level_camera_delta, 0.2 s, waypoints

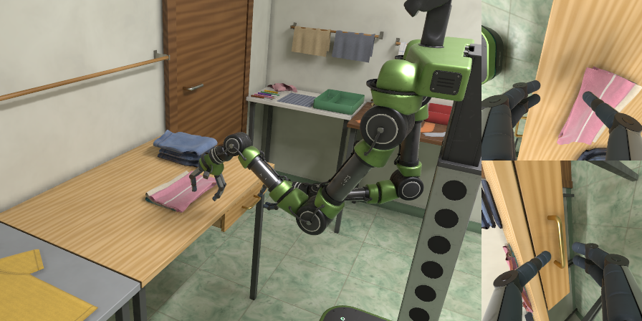R 138 875 1564, -70 62 36, 55 79 -28, 32, tips 0 -25 146, 12 24 147, -12 24 147. L -93 740 1361, -17 98 9, -95 -19 25, 64, tips 0 41 146, 12 -40 147, -12 -40 147. Base. Camera 1631, 2 41 91, 100 -5 0

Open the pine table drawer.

R484516506500500500500t500500500i500499500m500499500 L500500500500500500501t500501500i500500500m500500500 B500500500
